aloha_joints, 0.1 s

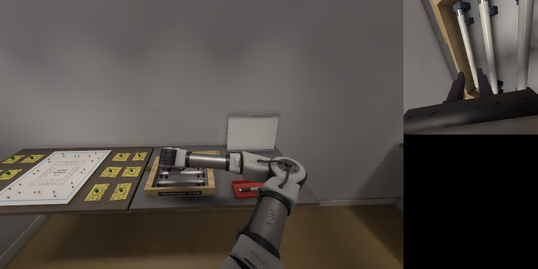R joints 45 94 -91 126 -128 80 -7, 758 128 93, 65 3 -76, -76 -3 -65, 26. Torso joints 627. Base. Camera 259 1 589, 84 1 -54, 1 -100 0
[0.782, 1.640, -1.591, 2.191, -2.229, 1.391, -0.119, 0.23, 0.627, 0.000, 0.000, 0.000]

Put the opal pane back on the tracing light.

[0.855, 1.675, -1.529, 2.234, -2.177, 1.391, -0.155, 0.23, 0.627, 0.000, 0.000, 0.000]
